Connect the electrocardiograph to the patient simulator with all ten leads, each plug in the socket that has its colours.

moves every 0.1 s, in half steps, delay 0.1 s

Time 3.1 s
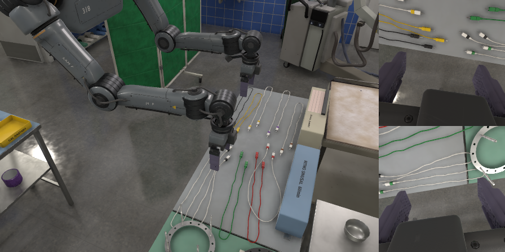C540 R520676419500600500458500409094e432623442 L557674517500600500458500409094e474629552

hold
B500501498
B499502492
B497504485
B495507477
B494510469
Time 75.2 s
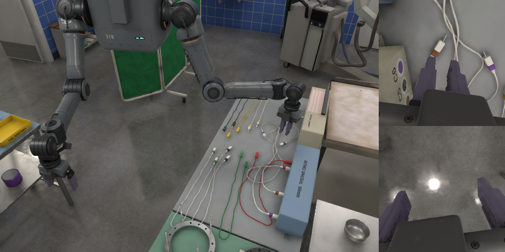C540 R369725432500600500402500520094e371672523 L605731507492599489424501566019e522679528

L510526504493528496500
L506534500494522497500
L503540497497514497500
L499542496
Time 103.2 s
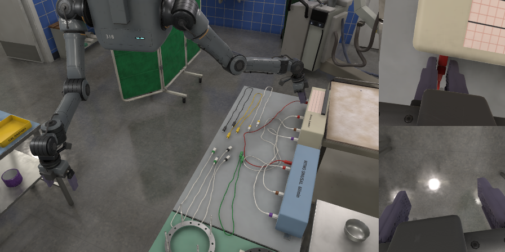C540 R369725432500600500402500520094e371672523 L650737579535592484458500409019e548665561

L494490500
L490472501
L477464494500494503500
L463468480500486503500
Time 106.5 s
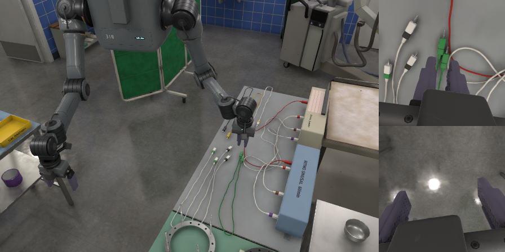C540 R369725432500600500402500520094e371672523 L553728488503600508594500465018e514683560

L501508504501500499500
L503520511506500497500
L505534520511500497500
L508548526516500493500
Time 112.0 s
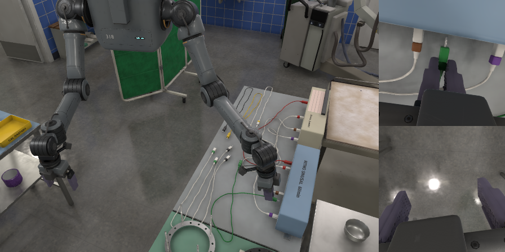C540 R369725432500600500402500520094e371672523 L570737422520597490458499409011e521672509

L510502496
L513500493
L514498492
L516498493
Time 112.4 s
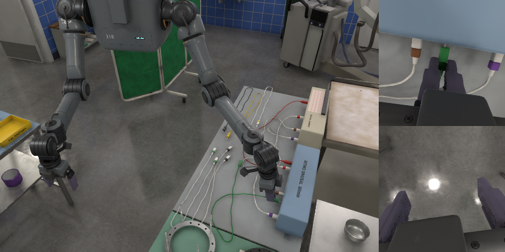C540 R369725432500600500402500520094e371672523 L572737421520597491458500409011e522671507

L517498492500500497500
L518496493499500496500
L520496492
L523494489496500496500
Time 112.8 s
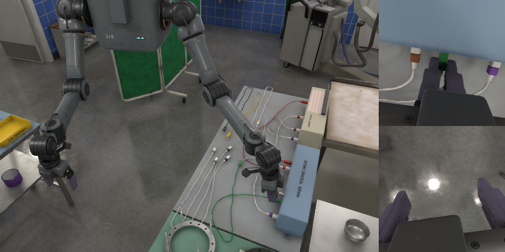C540 R368725433500600500402500520094e371672523 L574737420521597491458501409011e523669505

L526494489
L523492489497500494500
hold
L510496496497500497500
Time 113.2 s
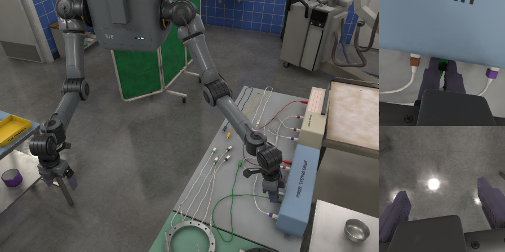C540 R368725433500600500402500520094e371672523 L575737420521597491457501409011e524668504

L497500500499500501500
L496500501
hold
L497500503
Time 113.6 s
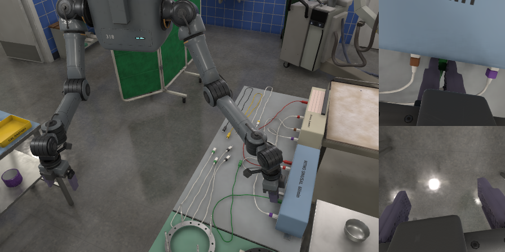C540 R369725432500600500402500519094e371672523 L575737420521597491458500409011e523669505

hold
L496500501500498500510
L496500501500498500507
hold
hold
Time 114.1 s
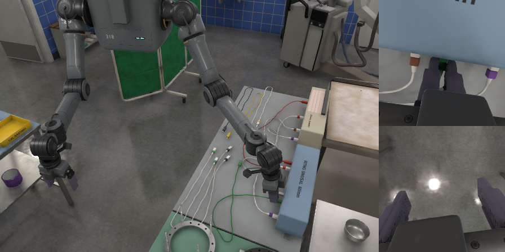C540 R369725432500600500402500520094e371672523 L574737420521597491458500409018e523669505

L497498503
L494482506
L489466508501498501500
L483462520501486501500
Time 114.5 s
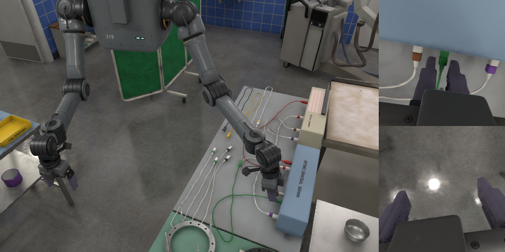C540 R369725432500600500402500520094e371672523 L573733421521597491459500409018e522671507

L479470532501474501500
L478484541501468501500
L481496544500464503500
L483500542500464503500
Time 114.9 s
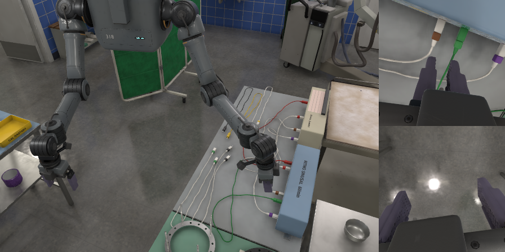C540 R369725432500600500402500520094e371672523 L569729428521598495477500403018e520674512

L483500542501464501500
L483500542501464501500
L483500542501464501500
L483500542500462503500
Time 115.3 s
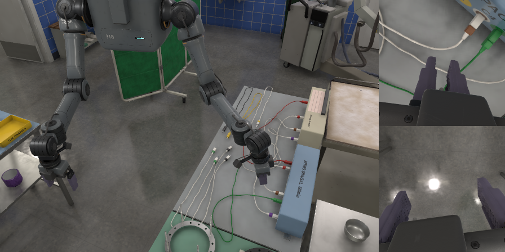C540 R369725432500600500402500520094e371672523 L564729439520598502508500400018e519678520

L483500542499462501500
L481502544500464500500
L481502544501464501500
L483500542500464503500
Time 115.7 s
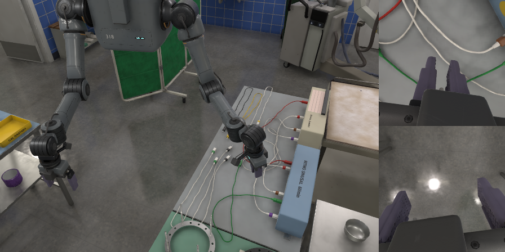C540 R369725432500600500402500520094e371672523 L561729447518598506533500406018e519680526

L484500544500464503500
L484500544500464503500
L483500542499462501500e497508534
L481500541499462501500
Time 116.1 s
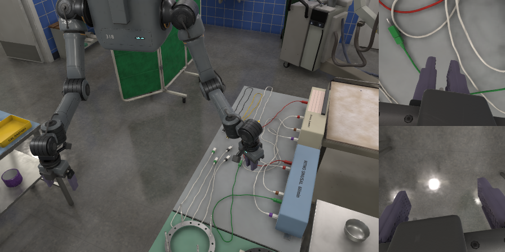C540 R369725432500600500402500520094e371672523 L557729456514599510558500418018e520681533

L481502544499464501500
L483500542499464501500
L483500542500464503500
L483500542499464501500
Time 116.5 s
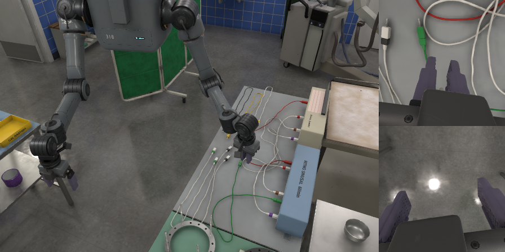C540 R369725432500600500402500520094e371672523 L553729467509599512581500441018e520682542

L483500542499466501500
L486500534500472500500
L491500523500480500500
L496500510500490500500
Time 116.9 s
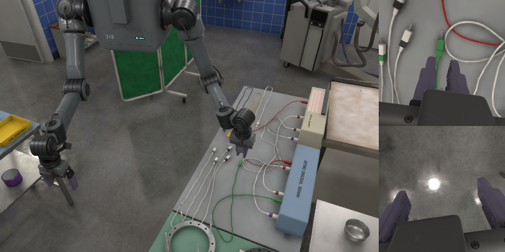C540 R369725432500600500402500520094e371672523 L550729474506599513591500459018e520682549

hold
L500500500
hold
L501502499
L500518497503500500500
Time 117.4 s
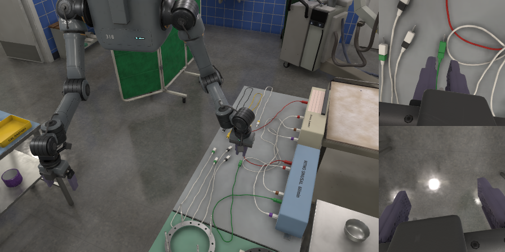C540 R369725432500600500402500520094e371672523 L549729475506599513592500460018e520682549

L499538496504498499500
L497556494504498499500
L497566491504500499500
L499556496504500499500
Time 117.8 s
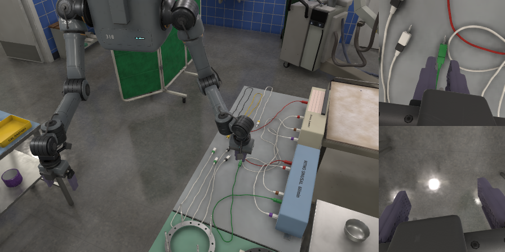C540 R369725432500600500402500520094e371672523 L549740473506598517592501461018e515684545

L501538501
L501518504
L500506503
hold
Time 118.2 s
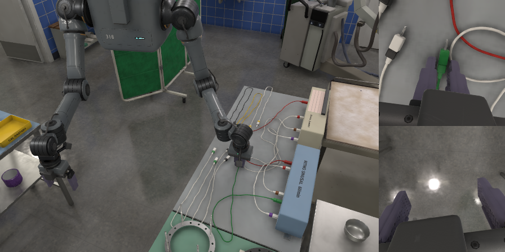C540 R369725432500600500402500520094e371672523 L549746474507598518592501461018e513684543

L501500499499500499482
hold
L500500500500500500500
L500498500
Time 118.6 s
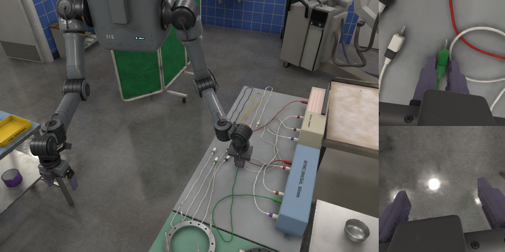C540 R369725432500600500402500520094e371672523 L549746474507598517592500461011e513684544

hold
hold
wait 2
L500482500500506500500
L501462501500512500500
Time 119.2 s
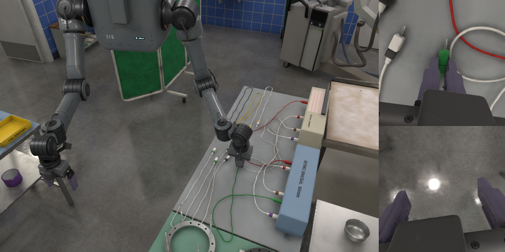C540 R369725432500600500402500520094e371672523 L549745474507598517592500461011e514684544

L507444507500520500500
L514438517501528501500
L535452538500532500500
L555474558500534500500
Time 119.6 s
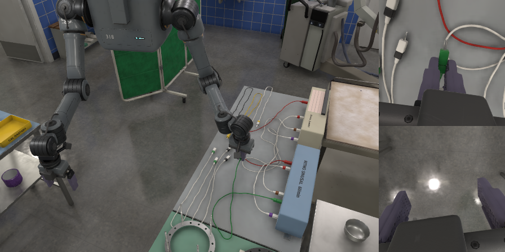C540 R369725432500600500402500520094e371672523 L552733476510598516584500445011e519682552

L563490573500536500500
L569498578500536500500
L571500578501534499500
L571500578501534499500
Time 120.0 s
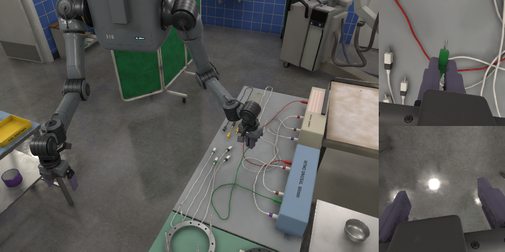C540 R369725432500600500402500520094e371672523 L566731492514598512566500425011e513683562

L573500577501536499500
L571502578500536500500
L571500578500536500500
L571500578501536499500
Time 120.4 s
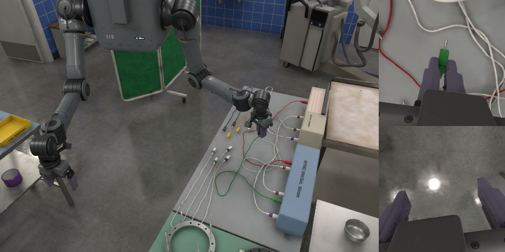C540 R369725432500600500402500520094e371672523 L582731510516598508544500410011e503685560

L573500577501536499500
L571500578501534499500
L571500578499534499500
L573500577500536500500
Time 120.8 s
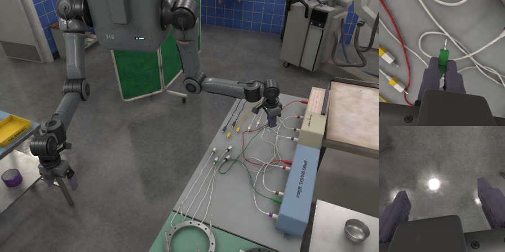C540 R369725432500600500402500520094e371672523 L596731525518598504521500402011e502686554

L571500576501536499500
L573500577501536499500
L570500577500534500500
L571498578500534500500
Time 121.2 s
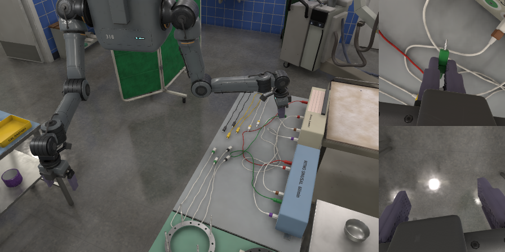C540 R369725432500600500402500520094e371672523 L613731545518598498490500400011e515684545

L571498578501534499500
L571502576501534499500
L565510560500528500500
L556520540499522499500
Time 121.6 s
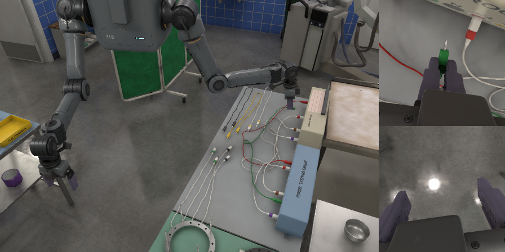C540 R369725432500600500402500520094e371672523 L629732561517598493465500406011e533677549

L542526517501512499500
L527526502501504499500
L511516497
L501506499500500500500
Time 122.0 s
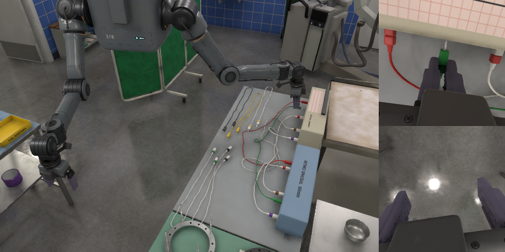C540 R369725432500600500402500520094e371672523 L637737564517598492458500409011e540672552

hold
hold
L507498499
L513498496
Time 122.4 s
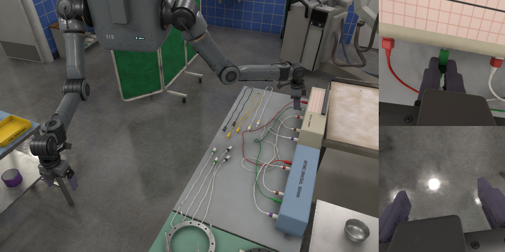C540 R369725432500600500402500520094e371672523 L637737564517598492458500409011e540672552

L516498493
L514498492
L517498492500500497500
L518496493499500496500
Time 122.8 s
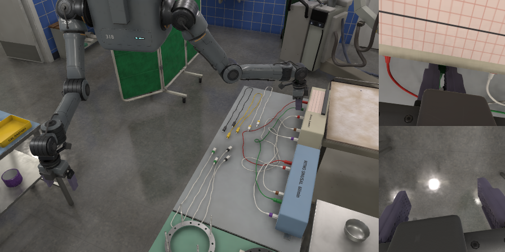C540 R369725432500600500402500520094e371672523 L640737563517598492458500409011e543670552

L518496493
L521494493499500496500
L524494490
L524492490497500494500
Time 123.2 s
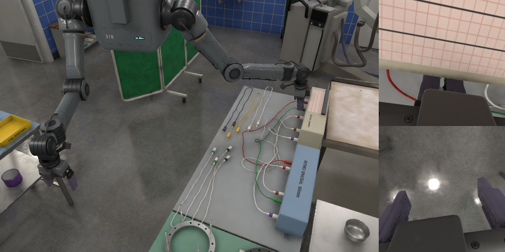C540 R369725432500600500402500520094e371672523 L642737562517598491458499409011e545668552

L523492492
L521492493
L510496499501500496500
L499498501501500499500
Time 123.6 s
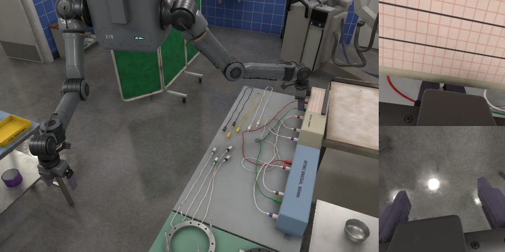C540 R368725433500600500402500520094e371672523 L642737562517598491458499409011e545668552

L497500503
L497500503500500500500
hold
hold
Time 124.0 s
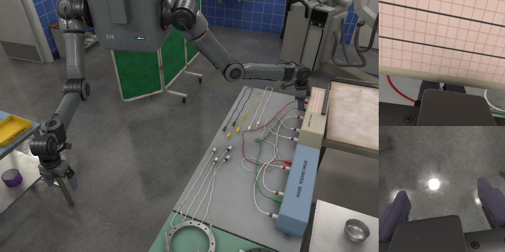C540 R369725432500600500402500520094e371672523 L642737562517598491457500409011e544669552

L497500503500500500510
L497500503500500500507
hold
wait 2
L499500499
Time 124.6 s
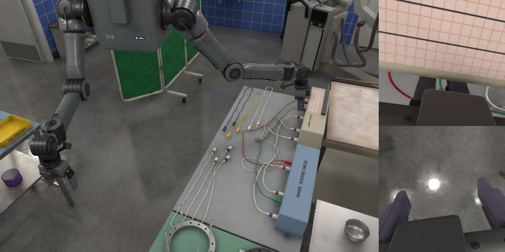C540 R369725432500600500402500520094e371672523 L642737563517598492458500409018e544669552

L496490501
L490472504
L482462501500506500500
L468464495501518501500
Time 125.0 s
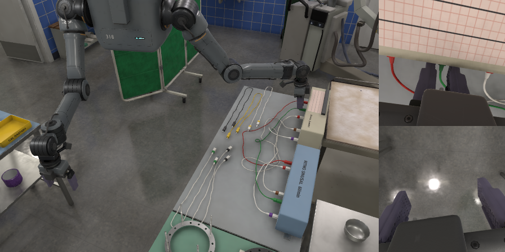C540 R369725432500600500402500520094e371672523 L639732563517598491456500410018e541671551

L459476493501528501500
L456490490501534501500
L455498488501536501500
L455500485500536503500
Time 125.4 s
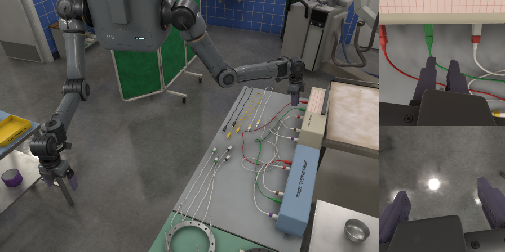C540 R369725432500600500402500520094e371672523 L630729561514598489436501424018e535676548

L455500485499536501500
L456500487500536500500
L456502487501536501500
L455502485501536501500
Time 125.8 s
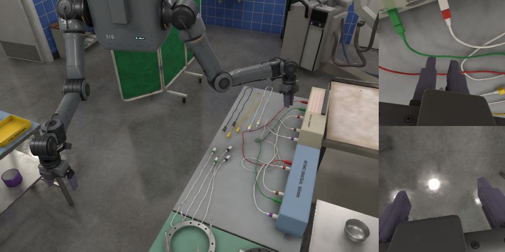C540 R369725432500600500402500520094e371672523 L620729558510599486417500444018e529678543

L455500485501536501500
L456500487501536501500
L456502487501536501500
L456500487500536500500
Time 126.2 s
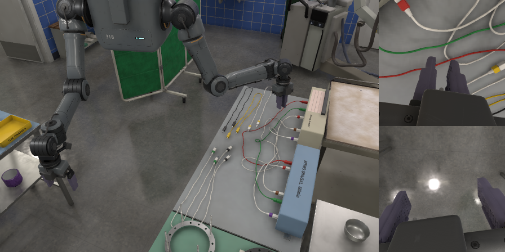C540 R369725432500600500402500520094e371672523 L610729555505599485405501469018e524680537

L455500485500536500500
L455500485501536501500
L456500487501536501500
L456500487501536501500
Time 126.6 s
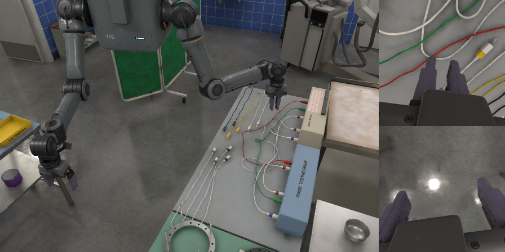C540 R369725432500600500402500520094e371672523 L600729552501599485400501496018e519681531

L455502485501536501500e473502476
L455502485501536501500e468504479
L455500488500536500500e465504481
L456500487500536500500e463504483
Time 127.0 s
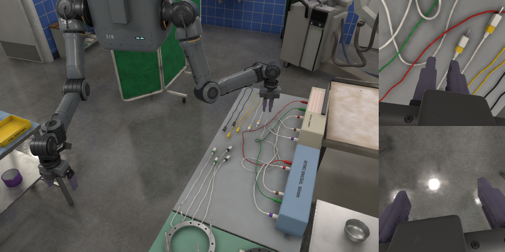C540 R369725432500600500402500520094e371672523 L590729549497599486403500524018e513682525

L462500487501530501500e468504487
L470500490501522501500e475504491
L483500497500514500500e484502496
L493500499
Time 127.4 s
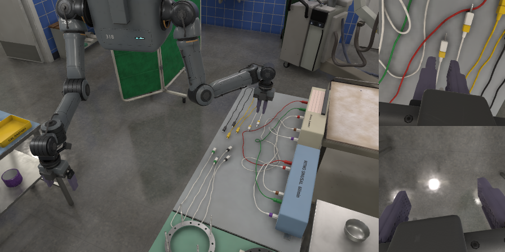C540 R369725432500600500402500520094e371672523 L584729547494599487409500540018e507682524

hold
L501500499500500500500
hold
L501510501
L501528501e486508523
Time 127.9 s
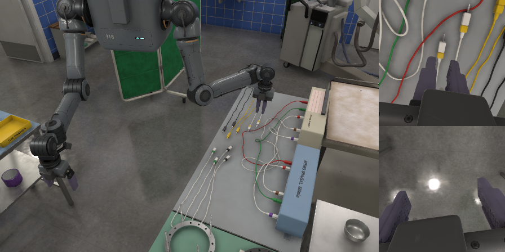C540 R369725432500600500402500520094e371672523 L584729547494599487409500542018e506682524

L501548501e480512537
L500566503500498500500
L500564500
L500548497
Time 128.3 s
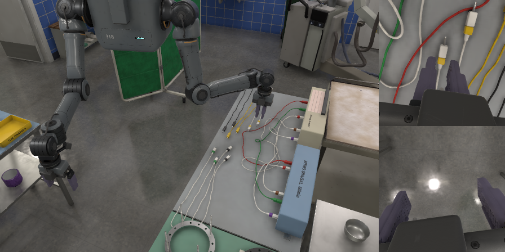C540 R369725432500600500402500520094e371672523 L584741547494599487409499541018e503685532

L500528497
L499512499
hold
hold
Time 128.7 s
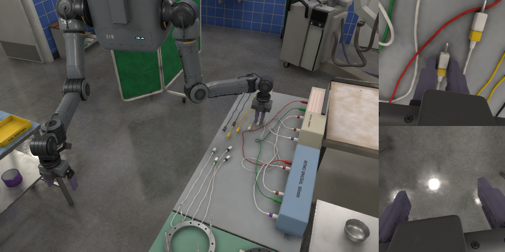C540 R369725432500600500402500520094e371672523 L584746546494599487409500541018e502685534

L503500500500500500482
hold
L500500500
hold
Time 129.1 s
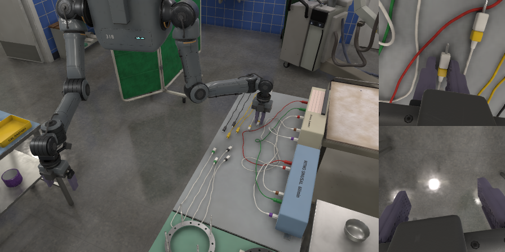C540 R369725432500600500402500520094e371672523 L584746546494599487409500541011e502685535

hold
hold
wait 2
L500482500500494500500
L499460499500488500500
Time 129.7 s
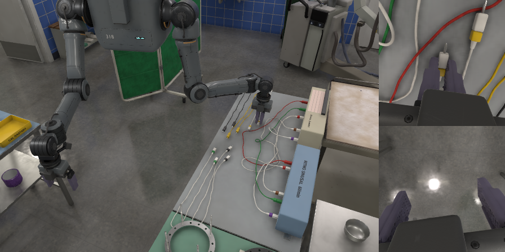C540 R369725432500600500402500520094e371672523 L584745547494599487408500539011e502685534

L501442490500478500500
L502436479500472500500
L499450456500468500500
L499472436500464500500
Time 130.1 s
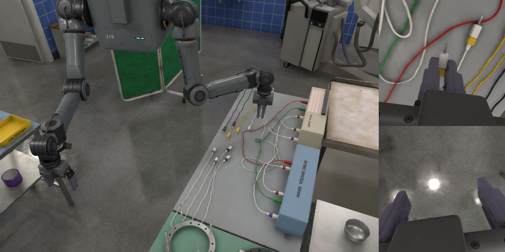C540 R369725432500600500402500520094e371672523 L584732541498599486402500520011e500684526

L498490424500462500500
L499498419500464500500
L499500417500464500500
L499500417500462500500
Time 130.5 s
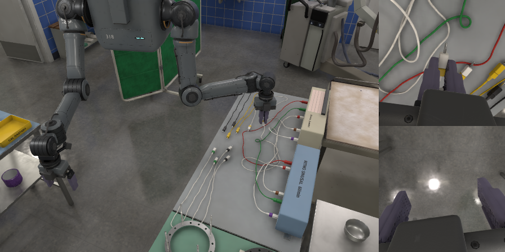C540 R369725432500600500402500520094e371672523 L584731524501599487400500492011e494685528

L499500417499462499500
L501500418497464500500
L501500418499464501500
L501500415500464500500
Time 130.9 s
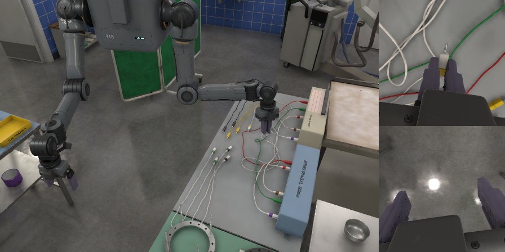C540 R369725432500600500402500520094e371672523 L583731505505599487407500464011e494686533

L499500417499462499500
L498500418499462499500
L499500417499464501500
L499500417499464501500
